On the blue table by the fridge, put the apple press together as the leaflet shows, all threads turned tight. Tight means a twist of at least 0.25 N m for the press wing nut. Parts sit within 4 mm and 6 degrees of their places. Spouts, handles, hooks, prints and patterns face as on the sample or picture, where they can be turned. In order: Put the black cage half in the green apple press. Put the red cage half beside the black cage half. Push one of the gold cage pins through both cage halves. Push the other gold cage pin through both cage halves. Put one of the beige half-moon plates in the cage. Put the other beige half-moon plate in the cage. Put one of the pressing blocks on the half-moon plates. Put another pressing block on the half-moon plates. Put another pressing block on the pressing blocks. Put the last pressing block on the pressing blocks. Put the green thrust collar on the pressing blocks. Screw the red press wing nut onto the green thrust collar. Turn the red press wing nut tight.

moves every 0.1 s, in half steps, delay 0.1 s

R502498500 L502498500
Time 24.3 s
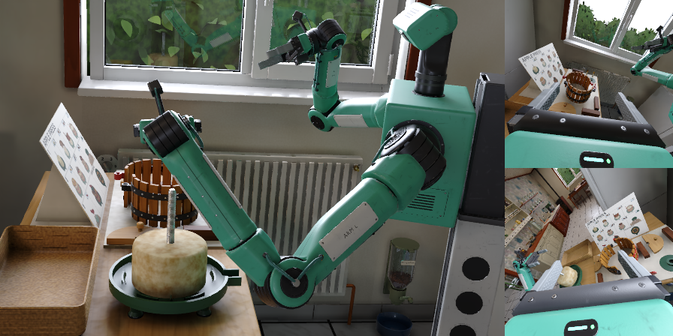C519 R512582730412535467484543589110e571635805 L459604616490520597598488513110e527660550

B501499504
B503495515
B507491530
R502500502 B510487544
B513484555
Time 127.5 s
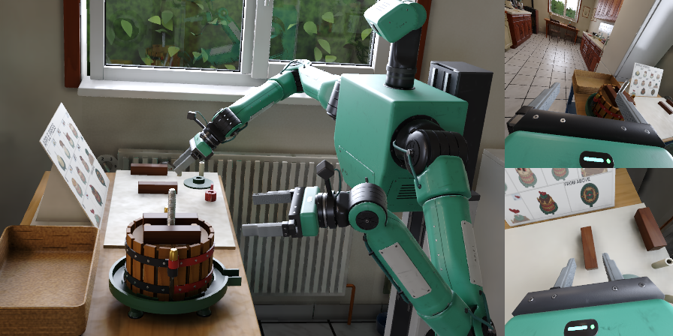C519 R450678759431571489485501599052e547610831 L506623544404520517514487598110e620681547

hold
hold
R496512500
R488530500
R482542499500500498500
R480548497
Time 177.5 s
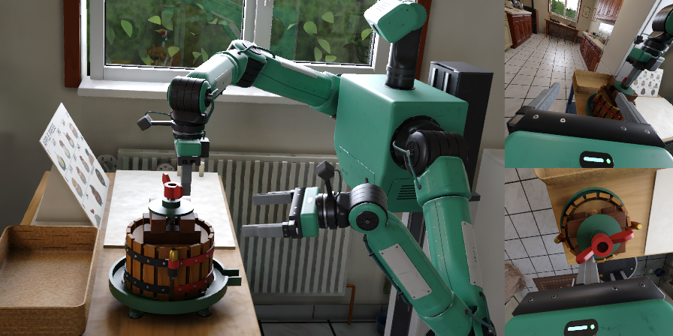C519 R470634590500600501476500597000e501580677 L506624544404520517514487598110e620681547

R442498504498466502500
R445500522498466502500
R455500543498466502500
R470498555500466500500
R488498562500466500500
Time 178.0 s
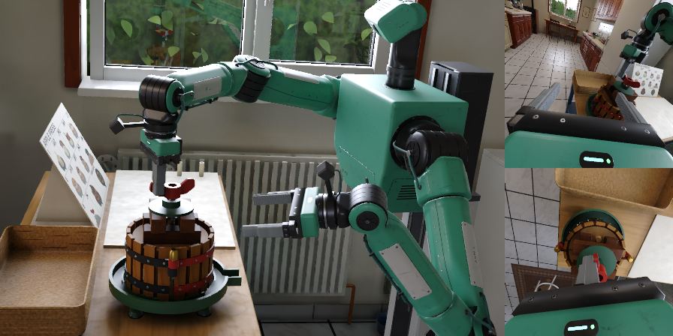C519 R456634594500600500446500584000e498583679 L506624544404520517514487598110e620681547

R508498562500466500500
R530498555500466500500
R547498544500468500500
R557498526500468500500
R562498508500466500500
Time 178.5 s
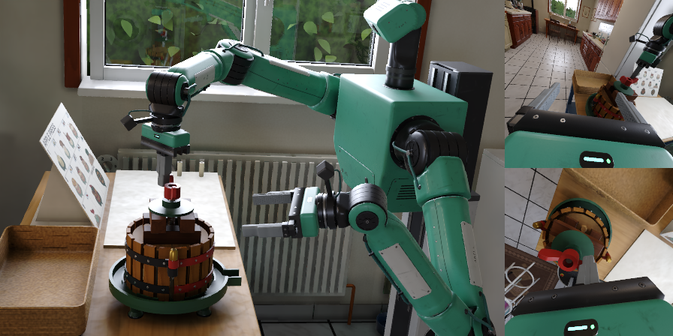C519 R462634607499600500422500563000e490577698 L506624544404520517514487598110e620681547

R558498486500466500500
R549500468500466498500
R536500453500466498500
R520500445500466500500
R498500444500466500500
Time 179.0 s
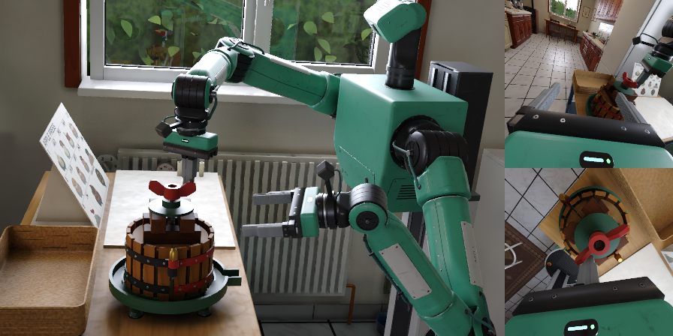C519 R474634599500600500406500534000e493578690 L506624544404520517514487598110e620681547

R480500449500466500500
R461498461498468500500
R449498476498468500500
R442500498500466502500
R443500516500466502500
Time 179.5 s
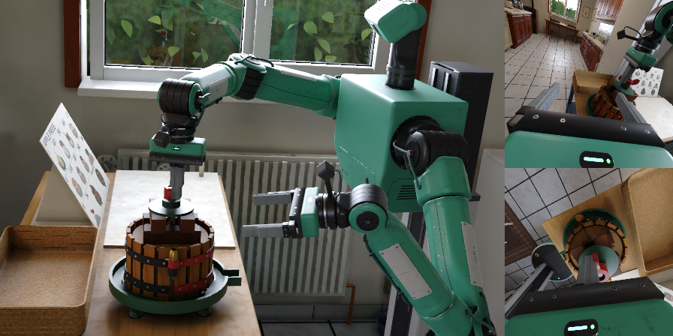C519 R465635588500600500400500503000e501586674 L506624544404520517514487598110e620681547

R453500537498466502500
R464498551498466502500
R482496561500466500500
R502498564500466500500
R524498559500466500500
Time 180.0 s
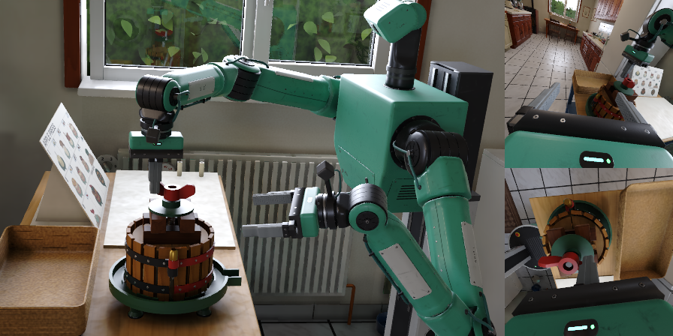C519 R455635599500600499405499470000e492584688 L506624544404520517514487598110e620681547

R542498549500466500500
R555498530500466500500e485486542
R560498512500466500500e495488520
R560498492500468498500e502496492
R553498478500468498500
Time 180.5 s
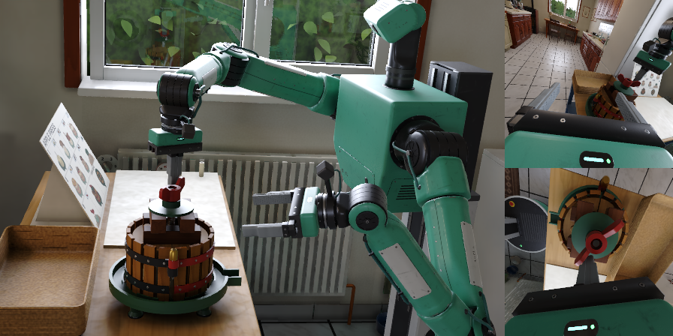C519 R467635607499600499419499441000e488580699 L506624544404520517514487598110e620681547

R528484485500466500500
R504470500500466500500
R480464503500466500500
R468468497500466500530
R471480483500466500500
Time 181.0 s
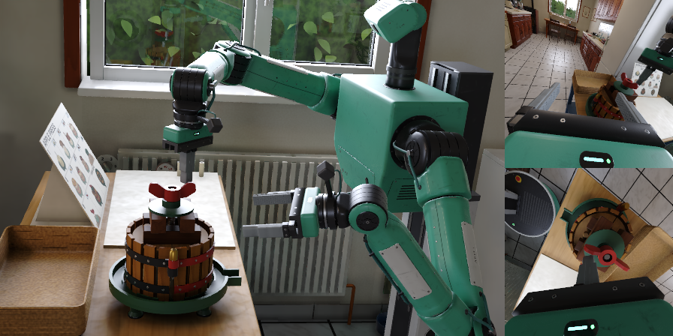C519 R470629604500600499443499418000e490579696 L506623544404520517514487598110e620681547

R481490471500470500540
R489496474500482500537
R495498484
R498498496
R500498502
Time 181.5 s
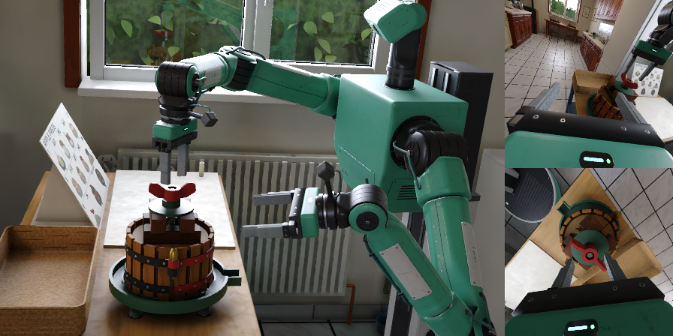C519 R465627598500600499458499409058e493581687 L506624543404520517514487598110e620681547

hold
hold
hold
hold
R502510504
R500522504
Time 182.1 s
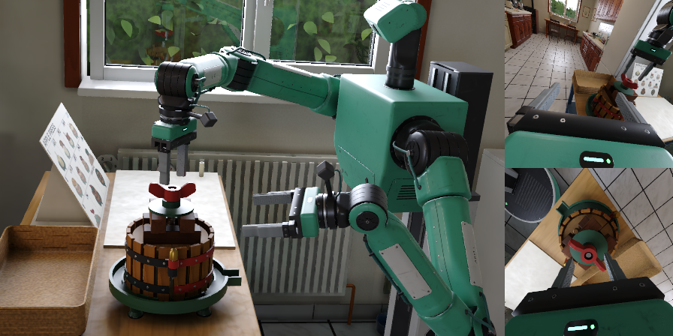C519 R465628598500600499458499409058e493582688 L506624544404520517514487598110e620681547

R500530502
R500532502
R502528504
R502520504500506500500
R502508504500540500500
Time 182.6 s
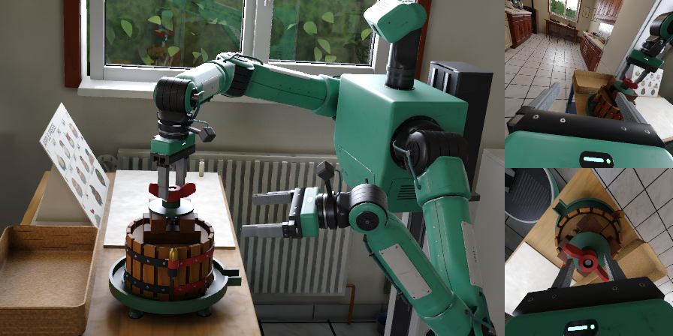C519 R465637598500600499456499410058e492586688 L506624544404520517514487598110e620681547

R502500502500574500500
R502498502500588500500
R502498504500590500500
R502498504500590500500
R502498502500590500500
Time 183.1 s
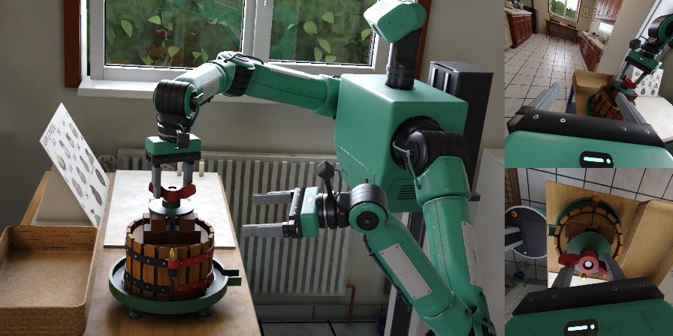C519 R465637598500600500405500468058e492584688 L506624544404520517514487598110e620681547

R504498502500592502500e508488492
R502498502500592502500
R502498502500590500500
R502498502500588500500
R502498502500574500500
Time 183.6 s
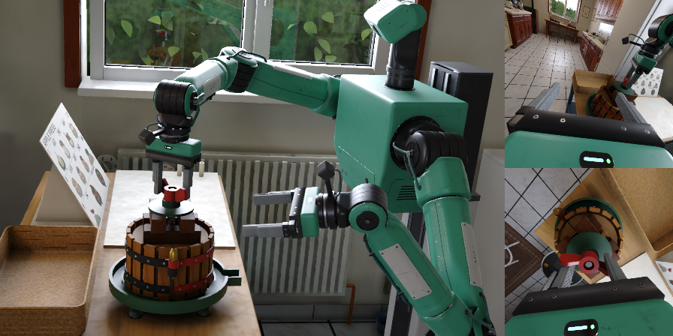C519 R465637598500600500414500552058e494581687 L506624544404520517514487598110e620681547

R502498504500556500500
R502498504500546500500
R500498504500538500500
R500498502500530500500
R500498502500524500500
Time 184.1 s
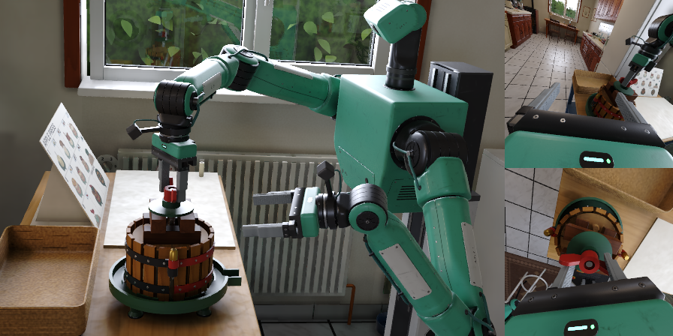C519 R465637598500600500442500581058e494580687 L506624544404520517514487598110e620681547

R500498502500516500500
hold
R502498502500500500500
hold
hold
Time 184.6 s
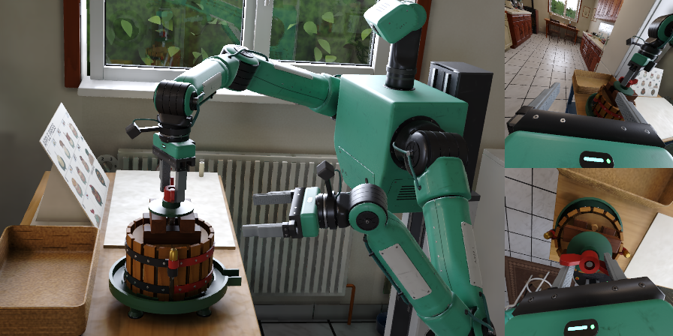C519 R465637598500600500444500583058e494580687 L506624544404520517514487598110e620681547

hold
hold
R502492504500494500500
R502482504500488500506
R502460504500486500500
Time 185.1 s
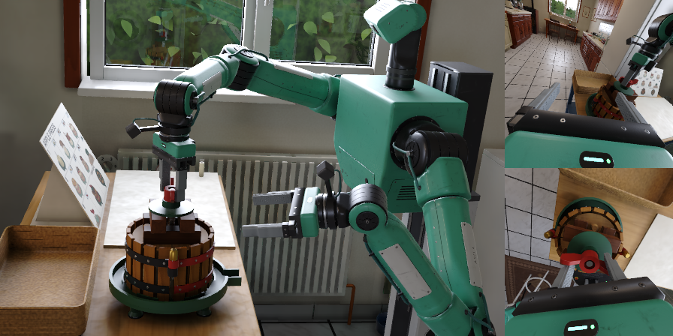C519 R465636598500600500441500580064e494580687 L506624544404520517514487598110e620681547

R504438506500486500506
R507420520500490500500
R511416540500496500504
R516440569
R521470595500500500503
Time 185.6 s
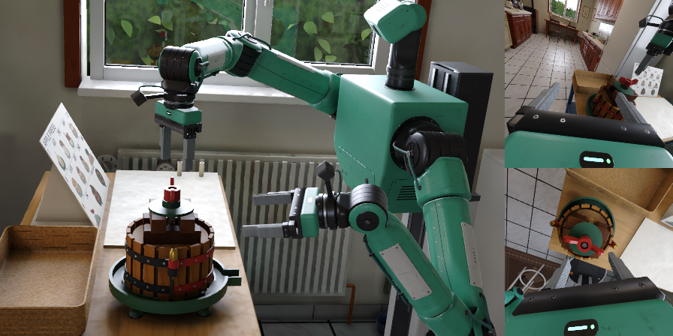C519 R467617606500600500435500576074e494569696 L507624544403520517514487598110e620681547

R525486607
R527490605
R525494593
R522494579500502498503
R516496559e498490554
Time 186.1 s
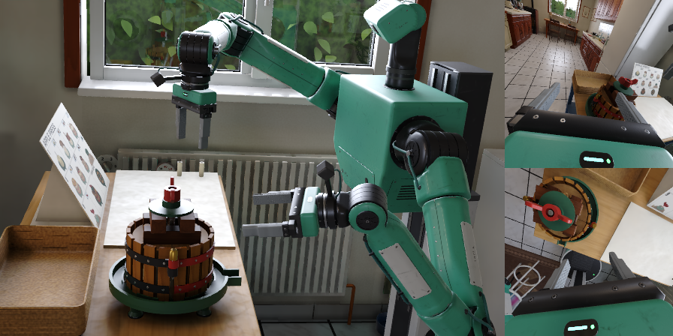C519 R473615632500600500435500576080e488563724 L506623544404520517514487598110e620681547

R511498540
R507498520
hold
hold
hold
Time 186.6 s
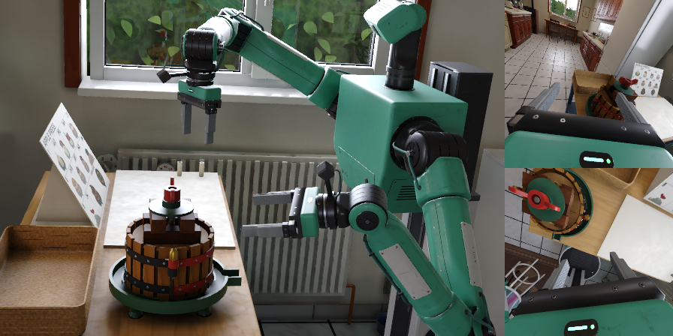C519 R474615637500600500435500576080e489562729 L506624544404520517514487598110e620681547

hold
hold
hold
hold
hold
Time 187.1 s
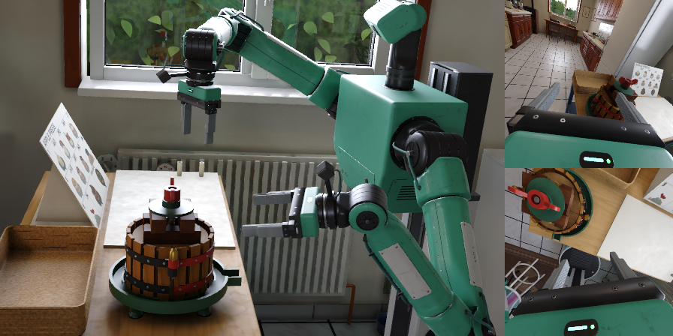C519 R474615637500600500435500576080e489562729 L506624544404520517514487598110e620681547

hold
hold
hold
hold
hold
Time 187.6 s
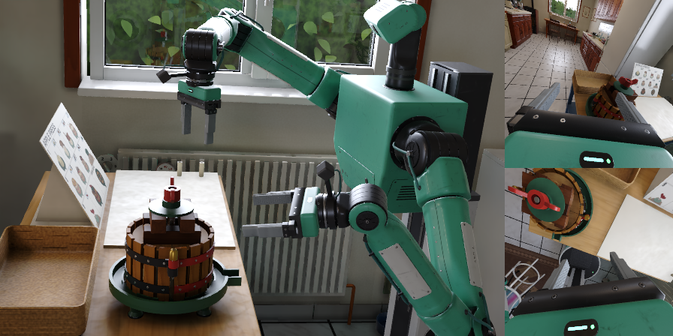C519 R474615637500600500435500576080e489562729 L506624544404520517514487598110e620681547

done
